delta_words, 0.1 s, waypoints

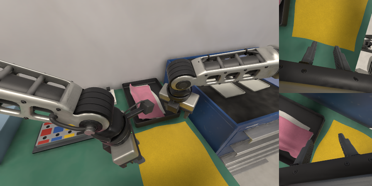R 141 364 329, 19 94 28, 82 0 -57, 62. L -5 357 172, 34 93 11, 30 0 -96, 41. Base. Head -20 40. Camera 464, 0 64 77, 100 0 0

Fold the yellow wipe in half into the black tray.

R right 26 down 3 near 29 tipaway 1 cw 13 tipright 1 close 4 L right 3 down 5 tipnear 1 tipleft 1 open 3 B500500500 E500501
